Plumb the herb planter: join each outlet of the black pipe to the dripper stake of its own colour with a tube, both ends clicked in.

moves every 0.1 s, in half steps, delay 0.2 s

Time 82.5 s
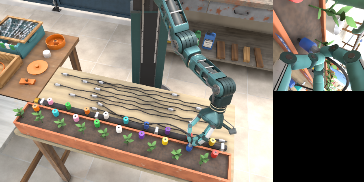C552 R558710354444562445438425479001t500502643i510506651m490506651e552660442

R539478561499492513500t500494502i506504502m494504502
R525484566500482527500i502501501
R496496560503472542500m501499500
R468504548506466552500
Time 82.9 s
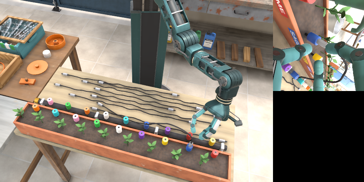C552 R565706362444560444440423477030t500478652i520512653m479512652e555664448

R449512539510466557500
R444512536513468559500
R440512533516470560500
R437512533520470558500
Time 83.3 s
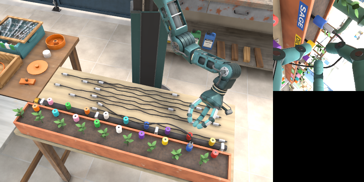C552 R560706373440542432479410463030t500477653i520512653m480512653e554675459

R436512534524472557500
R433510534527476557500
R433510534531478556500
R431510535534480554500
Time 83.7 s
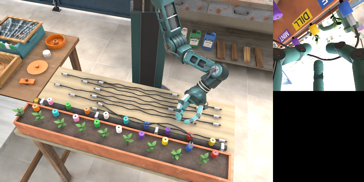C552 R547707381442528423527418450030t500477653i520512653m480511653e548684469

R431510535539482553500
R431510535542486551500
R431510535545490549500
R431512535548492546500
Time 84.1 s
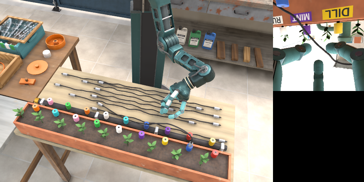C552 R532709388444525421563452440030t500477653i520512653m480511653e540690478

R431514535553494543500
R433514537557498538500
R433514537561504533500
R433514537562506527500
